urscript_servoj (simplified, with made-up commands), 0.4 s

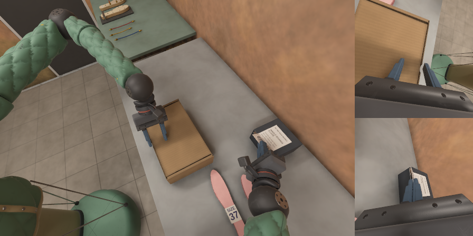R joints 101 23 -123 81 -140 -10 -4, 984 76 92, 44 81 -38, 52 11 85, 0. L joints 95 63 -100 124 -74 58 -21, 634 189 96, 0 -52 -86, -97 -22 13, 50. Torso joints 565. Base. Camera 731 -95 658, -1 54 -84, 97 -20 -13
right: servoj([1.7602, 0.4054, -2.1469, 1.4211, -2.4516, -0.1735, -0.0777])
right: rq_move(255)
left: servoj([1.6532, 1.1025, -1.7388, 2.1591, -1.2961, 1.0043, -0.3584])
left: rq_move(139)
set_torso([0.565])
set_base([0.000, 0.000, 0.0000])

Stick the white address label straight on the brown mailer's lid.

right: servoj([1.7676, 0.4048, -2.1506, 1.4237, -2.4494, -0.1727, -0.0743])
left: servoj([1.6531, 1.1000, -1.7385, 2.1554, -1.2885, 1.0116, -0.3580])
